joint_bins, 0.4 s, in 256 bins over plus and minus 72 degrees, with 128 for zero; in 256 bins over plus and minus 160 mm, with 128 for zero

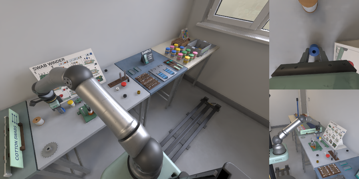R joints -9 54 22 72 -21 58 -56, 638 237 23, 0 0 -100, 100 0 0, 33. Torso joints 444. Base. Camera -6 99 675, 53 -43 -73, -64 -77 0

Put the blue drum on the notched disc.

135 115 130 142 130 127 126 62 128 128 128 128
